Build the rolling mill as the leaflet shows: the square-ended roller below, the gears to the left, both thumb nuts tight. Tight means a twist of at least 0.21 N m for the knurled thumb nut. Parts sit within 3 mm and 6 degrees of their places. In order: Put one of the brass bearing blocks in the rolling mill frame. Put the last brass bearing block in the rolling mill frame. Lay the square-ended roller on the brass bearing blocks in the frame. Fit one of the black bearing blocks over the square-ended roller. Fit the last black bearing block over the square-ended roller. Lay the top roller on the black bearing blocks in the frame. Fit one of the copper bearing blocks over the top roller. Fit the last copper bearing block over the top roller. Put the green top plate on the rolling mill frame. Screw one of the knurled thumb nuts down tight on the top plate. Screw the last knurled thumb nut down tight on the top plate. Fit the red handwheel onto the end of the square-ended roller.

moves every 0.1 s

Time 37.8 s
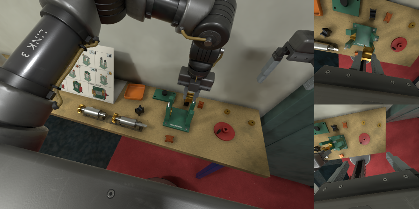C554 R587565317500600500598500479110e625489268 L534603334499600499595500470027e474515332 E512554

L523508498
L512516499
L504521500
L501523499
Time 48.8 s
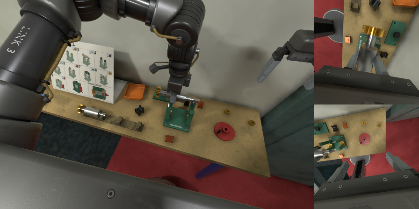C554 R587565317500600500598500479110e625489267 L520606338499600500528501596042e460516337 E512554

L527505504e527506494
L515512503e516510498
L505515502e508511501
L499515500e503512503
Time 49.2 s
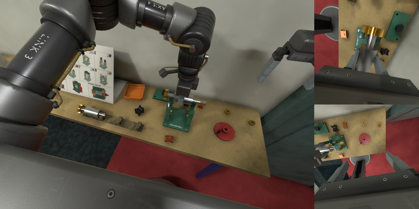C554 R587565317500600500598500479110e625489267 L526613339500600500528500596042e468520336 E512554

L498511499e500509503
L499505499e501504501
hold
hold
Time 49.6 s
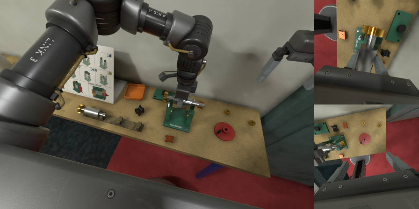C554 R587565317500600500598500479110e625489267 L526616339500600500528500596042e469523337 E512554

hold
hold
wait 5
L499495498
hold
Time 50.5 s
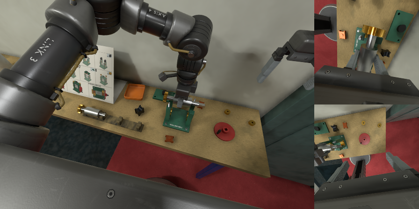C554 R587565317500600500598500479110e625489267 L526616339500600500528500596042e469523337 E512554

hold
hold
L500505499500500499500
L500515499499500498500
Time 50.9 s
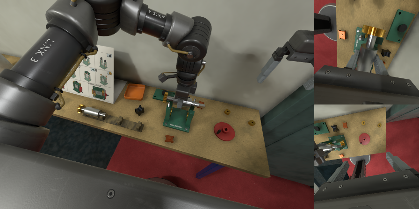C554 R587565317500600500598500479110e625489267 L526618339501600500528500596042e469524337 E512554

L499523499499500497500
L499525500499500496500
L499525499499500497500e496520505
L500523499499500497500e497519504
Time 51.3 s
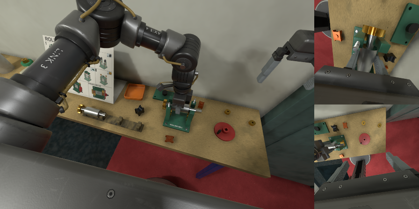C554 R588565317500600500598500479110e625489267 L526630338505600498528501596042e467533339 E512554

L501516499e497513503
L500510499500500498500e497508502
L499505499e498503501
L499503499e500502500
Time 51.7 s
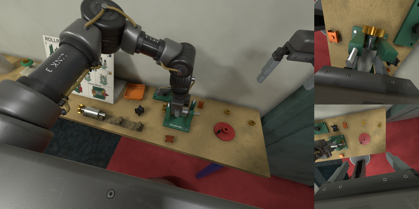C554 R587565317500600500598500479110e625489267 L526636339507600498528500596042e466538341 E512554

Le500501500
L499497499
L498496500
L497497500500500501500
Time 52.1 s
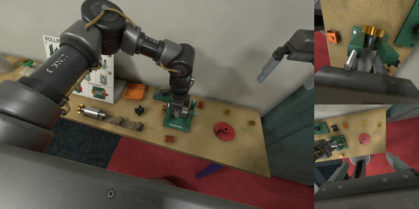C554 R587565317500600500598500479110e625489267 L526637339507600497528500596042e466539341 E512554

L498497500501500503500
L499497500502500505500
L499498499502500506500
L499499499502500505500
